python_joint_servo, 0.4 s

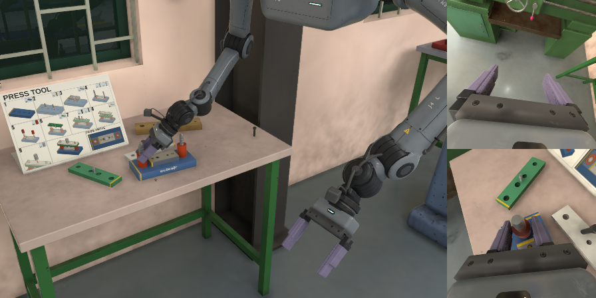R joints -24 19 -11 91 26 -29 -147, 371 -404 69, 61 -37 -70, -52 -86 -1, 42. L joints 66 64 -123 94 14 -22 -89, 528 377 194, 73 -13 -67, -18 -98 0, 94. Torso joints 678. Base. Camera 1185 748 854, -64 -60 -48, -69 73 1
right.servo_j([-0.423, 0.325, -0.185, 1.580, 0.448, -0.511, -2.568])
right.gripper.move(0.042)
left.servo_j([1.154, 1.111, -2.151, 1.645, 0.246, -0.377, -1.560])
left.gripper.move(0.094)
torso.move(0.678)
base.move(0.000, 0.000, 0.000)

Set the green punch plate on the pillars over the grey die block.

right.servo_j([-0.434, 0.333, -0.181, 1.613, 0.449, -0.532, -2.572])
right.gripper.move(0.045)
